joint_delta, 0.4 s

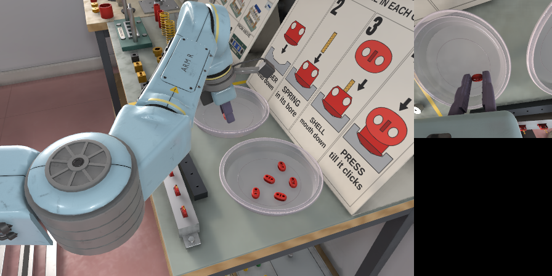R joints 22 94 98 82 106 -108 93, 699 139 37, 27 0 -96, -1 -100 -1, 21. Torso joints 498. Base. Camera 499 -358 445, 22 72 -66, 95 -31 -2

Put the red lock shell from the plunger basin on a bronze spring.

R559508482703333525627496 T498 B500500500
